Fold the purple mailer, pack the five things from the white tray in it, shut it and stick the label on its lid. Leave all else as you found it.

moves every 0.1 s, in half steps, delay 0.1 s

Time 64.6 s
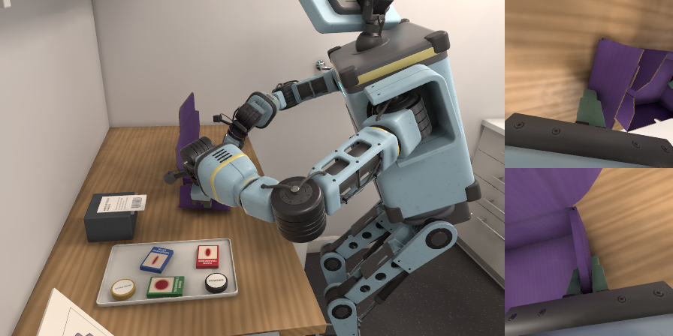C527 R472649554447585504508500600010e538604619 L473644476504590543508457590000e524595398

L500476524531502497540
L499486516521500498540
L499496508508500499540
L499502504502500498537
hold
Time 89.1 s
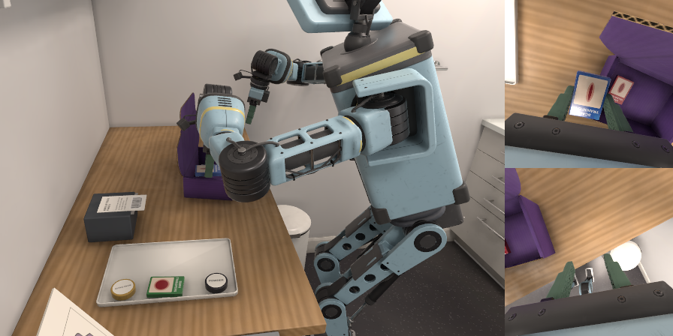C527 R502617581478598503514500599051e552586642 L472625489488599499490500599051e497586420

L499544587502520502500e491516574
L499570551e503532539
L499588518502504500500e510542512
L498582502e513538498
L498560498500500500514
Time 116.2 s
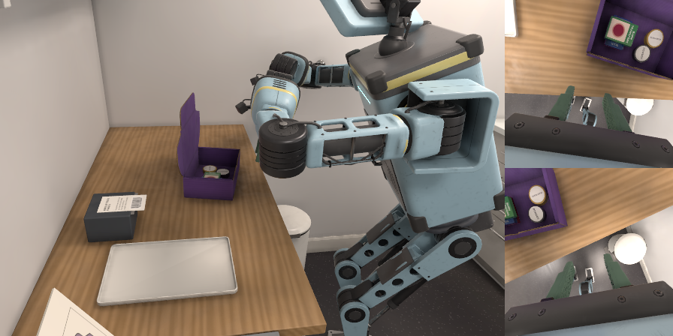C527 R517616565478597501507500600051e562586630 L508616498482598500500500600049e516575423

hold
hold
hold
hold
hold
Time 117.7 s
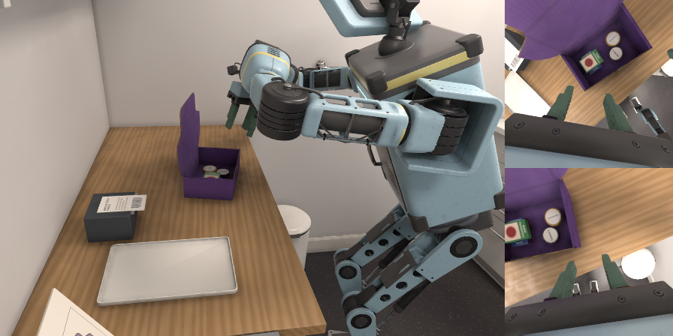C527 R501621559468595502506500600045e555590623 L489596508467595500579527555054e516558432

R455514482500502510497 L412452535482556511503e503468549
R455512482500500510500 L406456536482550511500e506472556
R456508484500500510500e485500479 L406456536484544511503e511472563
R460510485501500508500 L412462535486540510500e513476565
R466508486501500508500 L424468529488534508500
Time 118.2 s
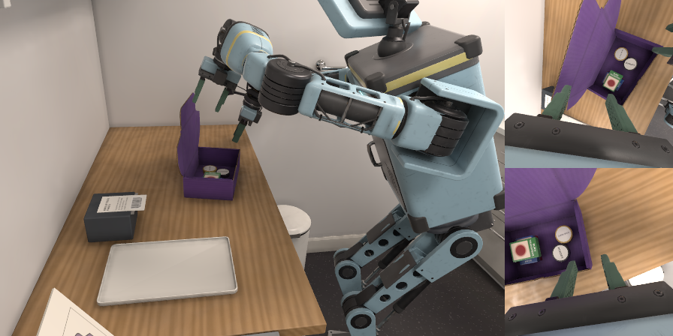C527 R489624554460592503507500600042e550592617 L465583517460592502592540507060e518549446

R483510491 L454486516491520504500
L484494507
R500498500
hold
hold
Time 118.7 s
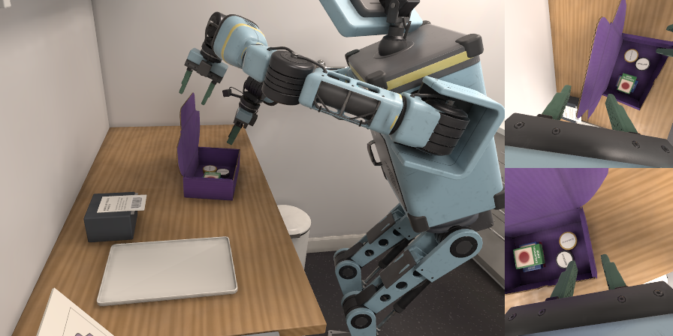C527 R485625553458591503507500600042e548593614 L457580520458591503591542494060e520547455

hold
R498520502500500500494 L492512501500500498488
R494540501500500500489 L486522501500500498481
R493550503 L484530501
R494548501500500500495 L484530501500500500491
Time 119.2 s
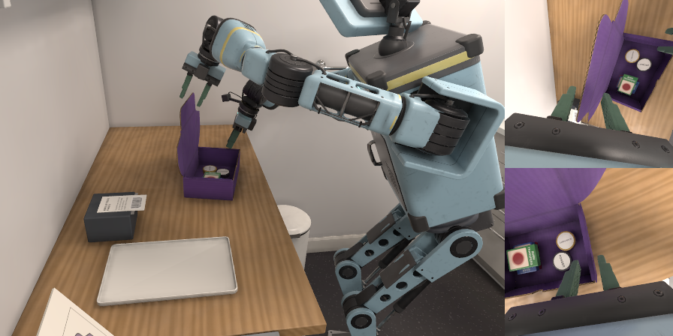C527 R485630553458591503507500600031e549595614 L456582520459591503591541494044e520548456

R494548501 L487528502
R494544501 L489524502
R496528501 L494516501
hold
hold
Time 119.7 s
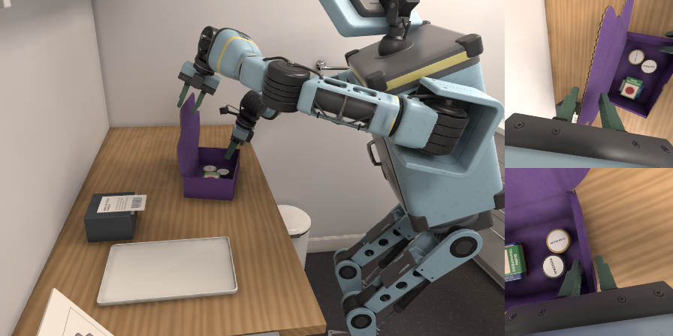C527 R483641553458591503507500600026e551600613 L452589521459591503591541494035e519552458

R502500500500500500474 L500500500500500500465
L500500500
hold
hold
hold
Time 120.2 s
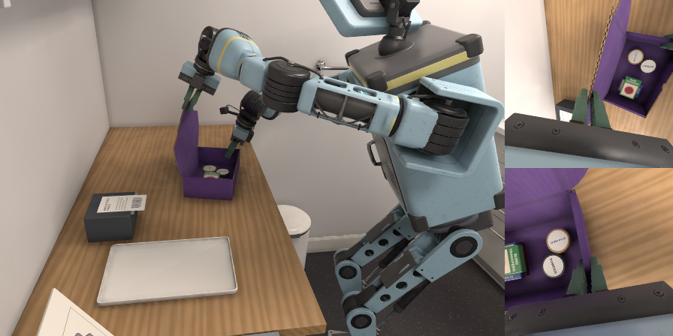C527 R483641553458591503507500600009e551600613 L453590521460591503591540494003e519552458

hold
hold
hold
R502504500 L500502498502500523500
R502506500 L502506498503500541500
R502506498 L507510497503500551500
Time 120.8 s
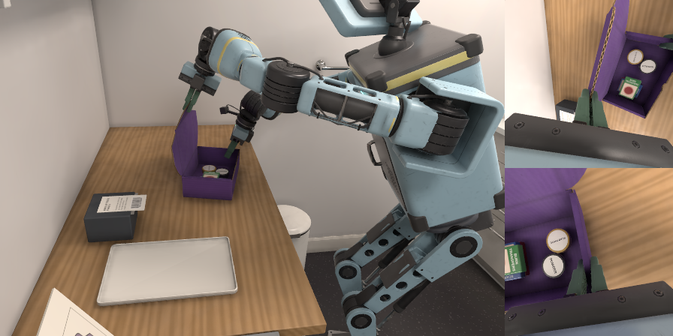C527 R483641553457590503508500600009e551600613 L453590521455589503589545494002e519553455

L507512497504500558500
L502516498505500562500e495506460
L492522499504500560500e496518477
L475528502503500551500e496530497
L455536502503500541500e497542508
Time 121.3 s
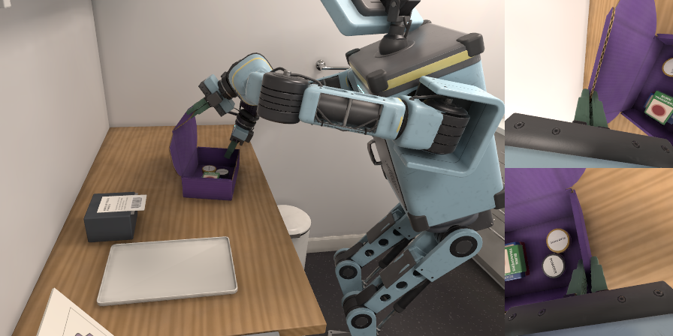C527 R483641553458591503508500600009e551599613 L454593521417556506555583496002e516555443

L444544504503500529500e499542518
L442554504502500525500
L449562503502500525500
R502506500 L455568502501500527500
L482548501501500514500
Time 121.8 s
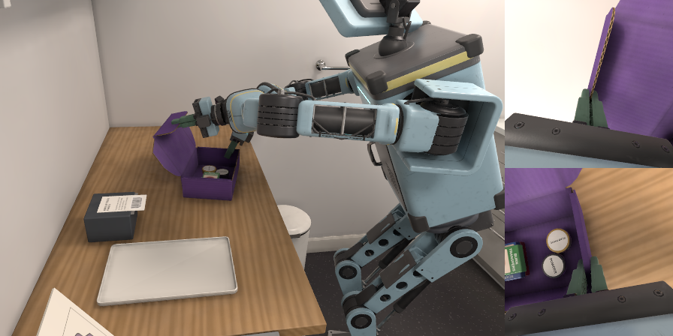C527 R483641553458591503508500600009e551600613 L440603522403524507524597498002e516568448

L525496498500500488500
L562456495497500469500e492442466
Re500496502 L578448494498500465500e495432462
L584458495499500471500e499446469
L589470494498500477500e501462472
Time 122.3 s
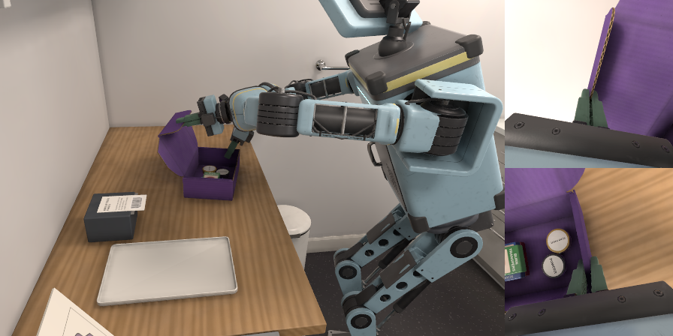C527 R483641553458591503507500600009e551600613 L447599521405531506531595498002e516563445

L591484492499502484500e501472482
L589496494
L560502494
L504498499500502502500
R500506502500500498521 L469496503501502504523
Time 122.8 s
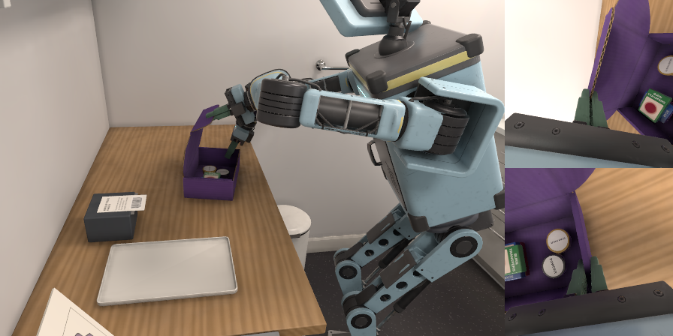C527 R483641553457590503507500600009e551599613 L469595519409542506542591497002e516557441

L475498502
hold
hold
hold
hold
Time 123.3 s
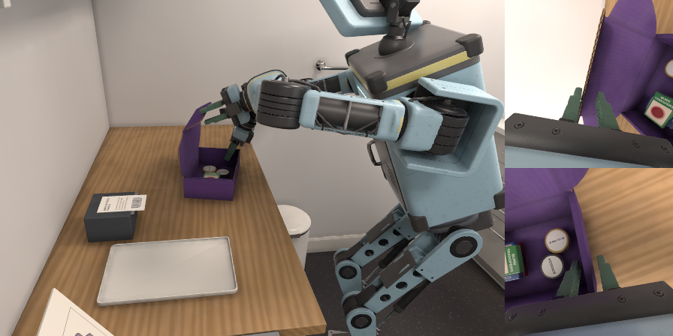C527 R483642553458591503507500600030e551599613 L465594520409540507540592497025e516557441

hold
L500500500
R506482499 L510496500500500500503
R518446499 L529486497
R524418504502490500504 L545478488501500494506
R520410516505470497500 L546476470503500482500
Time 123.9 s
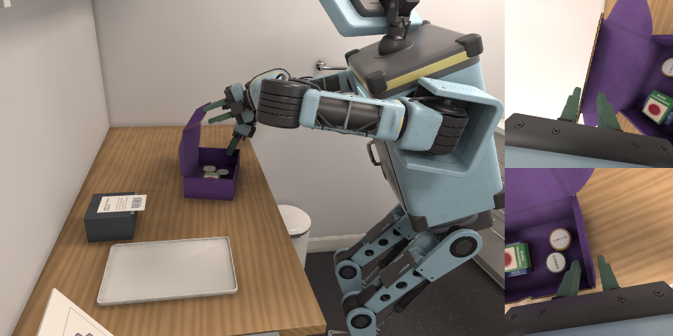C527 R485634553458591503506500600030e551597614 L469592519409541507541591497032e516557440

R511420530508452491507 L535480449504502468504e505474440
R503432541508438487500 L522486435506502456500
R498438546510428488505 L511490427509502451503
R496438546510424488500 L501494427509504449500
R490436543510428488505 L488500431510506447504
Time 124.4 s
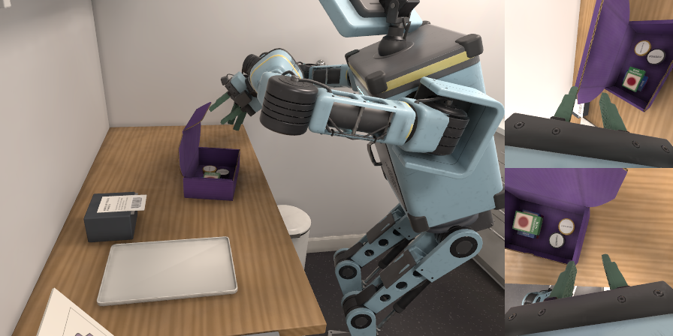C527 R487614563468594490455494589045e553585623 L476588504428569512569572501039e518552423

R480434541510434490500 L472504438509508449500
R464434530508444491500e473454483 L459510448509508451500
R443436514505460495500 L447518456508510453500
R427448501500466498500 L438522462508510455505
R424472494496458499500 L437524468507510459500
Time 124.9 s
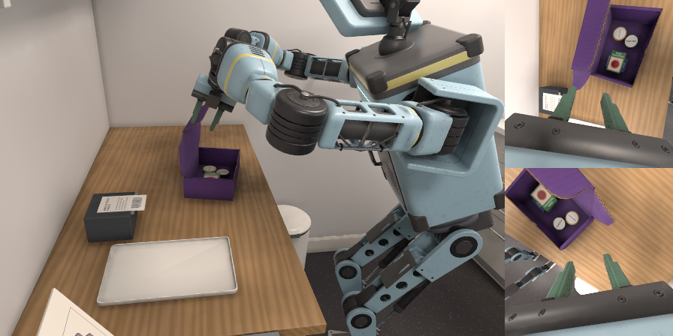C527 R478597570482597483417494555050e548573620 L467590489468592523594534499048e520556411

R427490497494448501500 L441520475506508465500
R437500499494444501500 L453518479505506470500
R445506500494442501500 L461514481504506476500
R462506499496458501500 L474508485503504484500
L489504494501500494503
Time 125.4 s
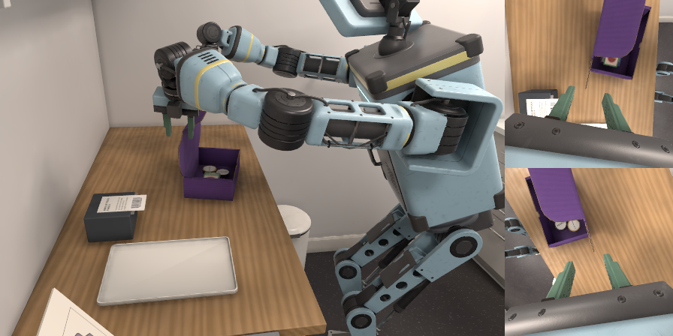C527 R462594570493596472401497515050e535567604 L454595483496596529600506493048e517559423

hold
hold
hold
hold
hold
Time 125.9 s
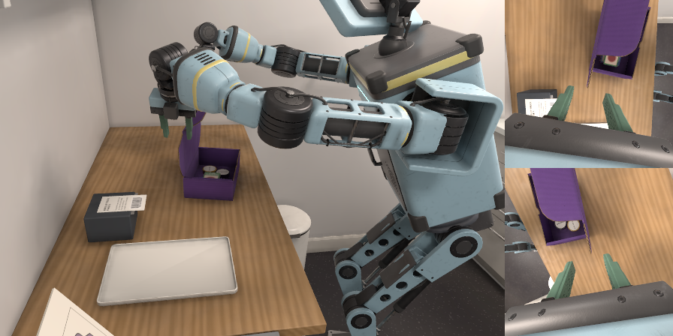C527 R460595570494596471400496507050e534566601 L453595482499595530600504493051e517559425

R498534489500504498493 L500532510500496498492
R497564481501506496481 L500564520499494496479
R496572479 L500572522498496498500e496530509
R495554483500502500500 L499554518500498500500e499520504
R500532490 L501530508
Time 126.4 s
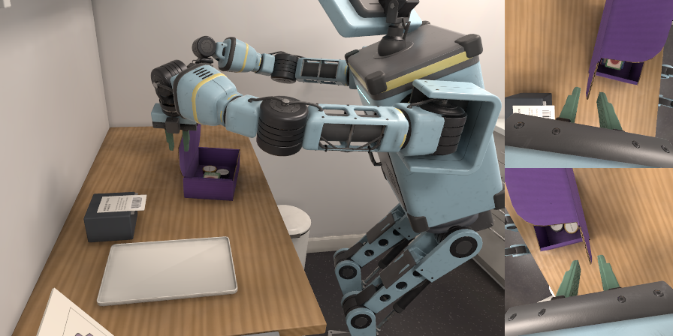C527 R459607566496596471401498510031e534572600 L453607486499596529600502496030e516564427

hold
hold
R500500500500500500470 L500500500500500500470
hold
hold
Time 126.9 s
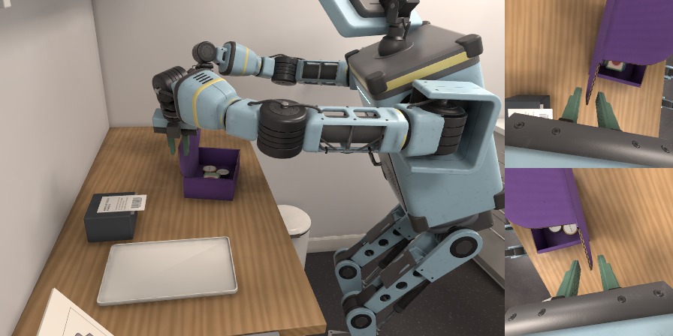C527 R459609565495596471401498511031e534574600 L453610487499596529600502496026e516566427

L500500500
hold
hold
hold
hold
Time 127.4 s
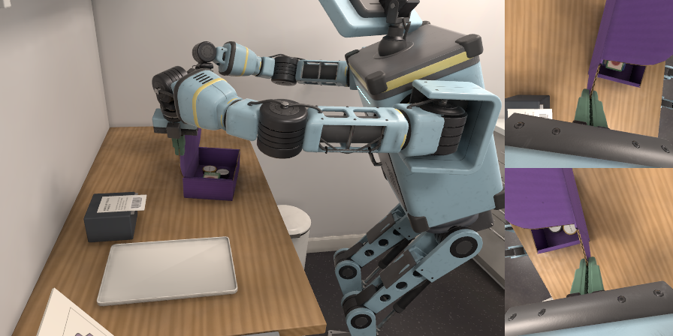C527 R459609565495596471401498511002e534574600 L453610487500596529600502496002e516566428

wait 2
R511500498500524500500e514504525 L510500502500474500500
R521500494498550500500e526514545 L520500502502450500500
R526500490498564500500e530518546 L530502505502438500500
R527500487498568500500 L529502509502432500500
R525500484498570500500 L528502515502430498500
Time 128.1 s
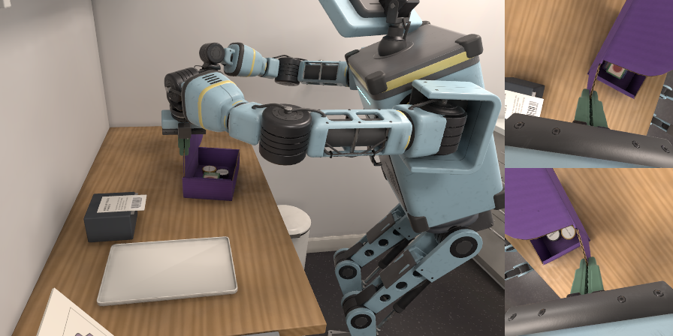C527 R461609565488596473406498534002e538577607 L456610487492596529598502520002e517566419

R522502480498570498500 L525502517502430498500
R518500477498570498500 L525500521502430498500
R517500475498570500500 L522502524502432498500
R517502473498568502500 L522502526504432503500e493486525
R517504471497568508500 L521504528505432507500e496486524
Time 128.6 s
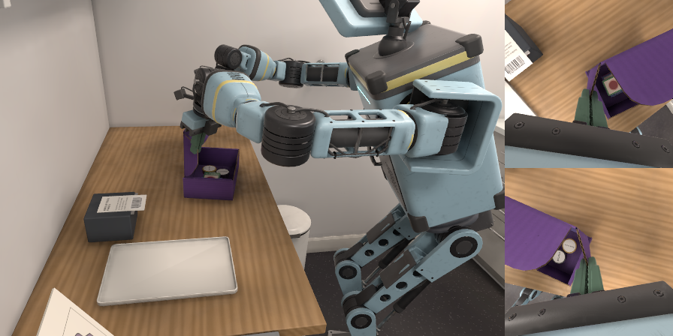C527 R468609559472595486452499588002e542580611 L463610492474595518560502580002e518565417

R517508471496568513500 L521508528506434511500
R517512471494564519500 L524514527509436518500
R525520476494550531500e511526506 L529522521510450532500
R531530483496532544500 L534532512510468545500
R536538492501516553500 L538542505509484552500
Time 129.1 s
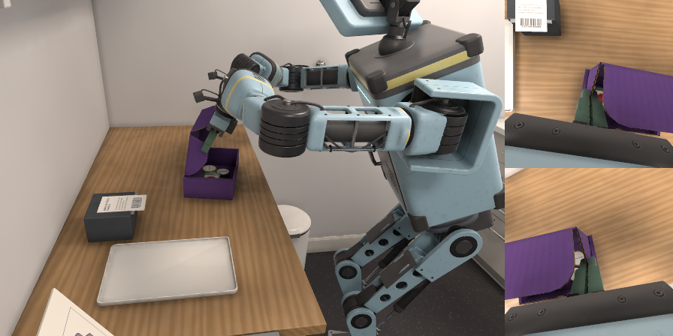C527 R473612552452588504508501600002e542585610 L469613498452588502506500600002e517564423

R535544496502506555500e545542534 L536546500507496554500e501538494
R529548499504502556500e546544529 L531550499506500556500e501546504
R520548500505500554500e544554516 L525552498505500554500e501554514
R516546499505500552500e541558507 L520550500505500550500e504558521
R512542500504500545500e535552500 L514546501504500543500e506556525
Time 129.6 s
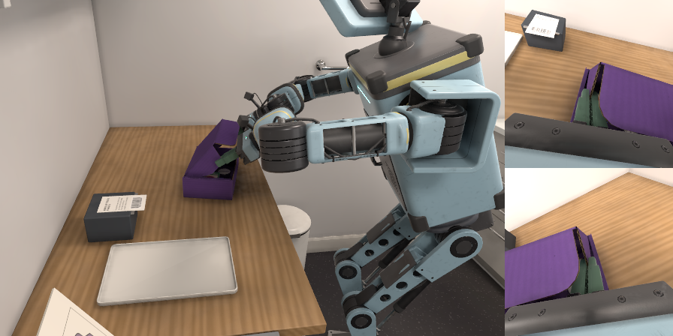C527 R482624550415552508514506599002e554598618 L478624499414552503500495600002e517575424

R508530499502500533500 L510536500505500531500e504542521
R502514498501500516500 L506520499501502514500e504522511
L502508500500502502500
hold
hold
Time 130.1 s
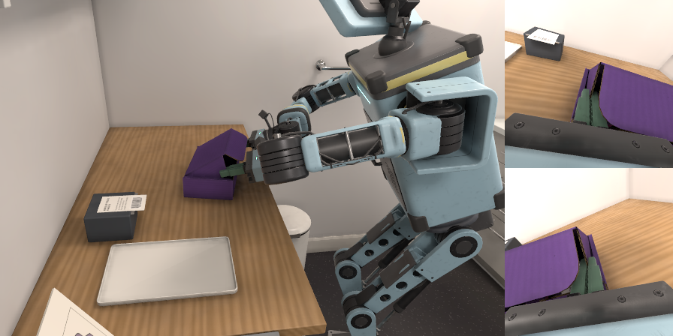C527 R484630550405529509512507599002e560606618 L480630498404529504502493600002e518584428

R498502500500500500518
hold
R500500500
hold
R511494504501500496500
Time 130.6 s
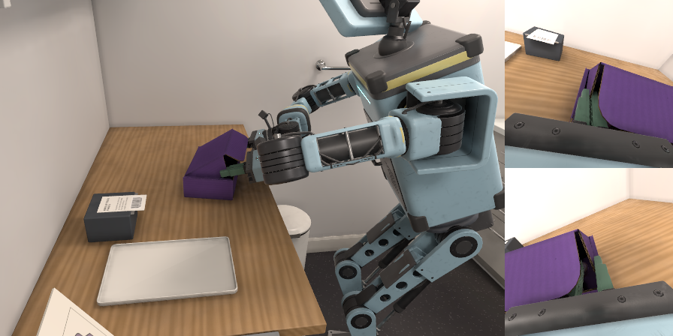C527 R484630550405529509512507599020e560606617 L480630499404528504502493600002e518584428

R535482508501500492500
R541476530503498484506
R520480569503494470500e535434565
R494478588505492460512e536410571
R480472578504494454500e521414551
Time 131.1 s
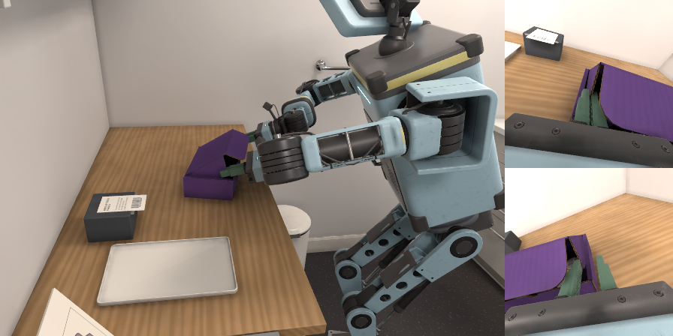C527 R490626557409541508510504599026e565599626 L480630499404528505503493600002e518584428

R476466557501496451518
R470458529497498449500e474452497
R466450506496500444500e444480470
R465448490496498442517e424484450
R463450477496498440500
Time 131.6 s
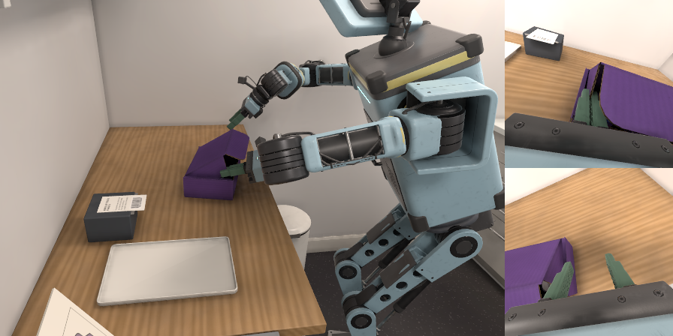C527 R483616570436576505508500600056e562584630 L480630499404528504502493600002e518584428

R461448469496500440510
R462458451496500444500
R464472430496500453500
R467492415498500465500
R473508404500500478500
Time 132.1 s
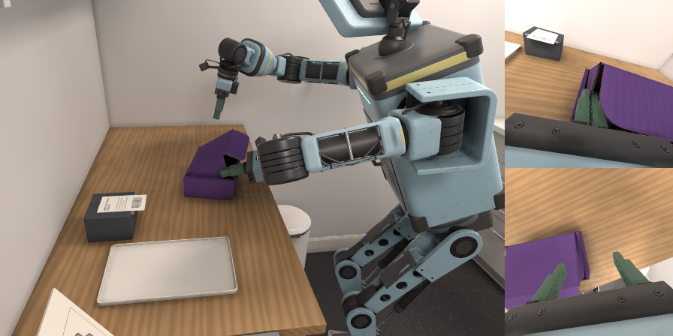C527 R473604559482598501507501600080e538575607 L480630499404528504502493600002e518584428

R476520398501500486500
R476520396500502488500
R479526411500502490500e476490408
R486536428499500494500
R492546456499500496500
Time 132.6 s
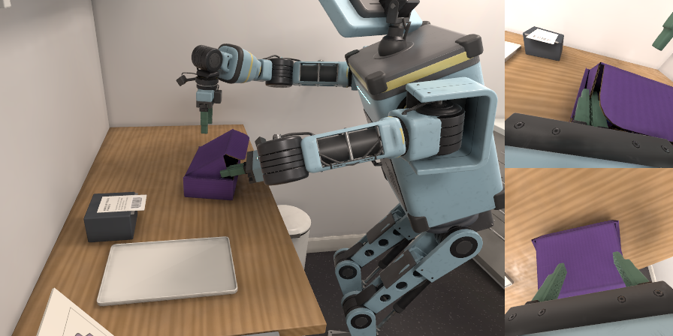C527 R466609533498600500507500600080e526572578 L480630499404528504502493600002e518584428

R498552479
R499554494
R502552498
R502538500
R500518500
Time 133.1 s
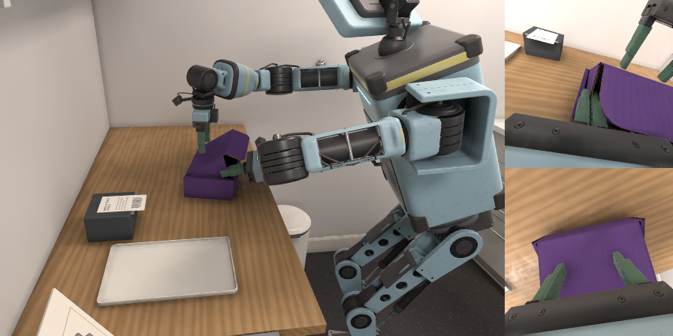C527 R466620526501600500507500600080e526578572 L480630499404528504502493600002e518584428

hold
hold
R500500500
hold
L498504500500500498518
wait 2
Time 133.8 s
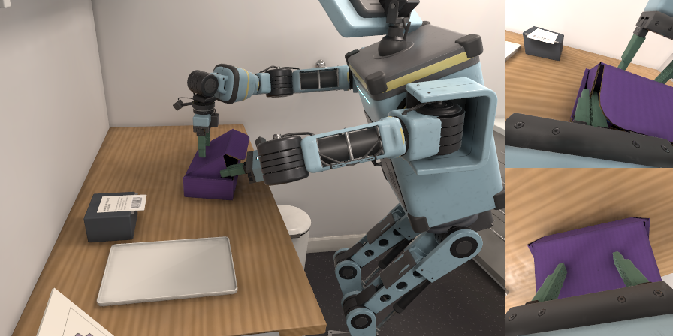C527 R466624526500600500507500600080e526579572 L480630499404528504502493600002e518584428

hold
L505496497498500498500
L526486490499500496500
L541480477497500491500e500484478
R502504500 L520484443493504484500e505466440
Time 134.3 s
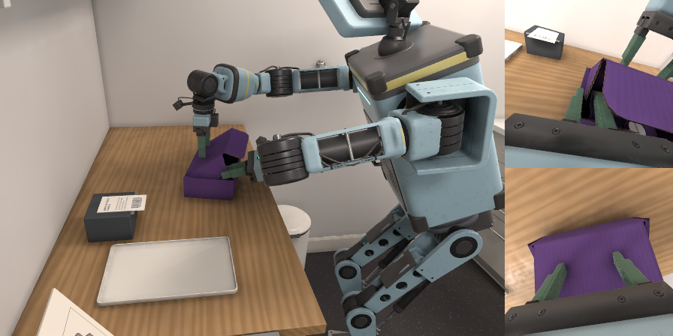C527 R466624526500600500507500600080e526579572 L483630498405531505503493600020e518584426

R504506499 L492490417490506476497e513450403
R504508499 L483486414490506468500e523442396
L491474435491506462492e526440413
L508452479492504452500e517456450
L523434520493500446491e501476496
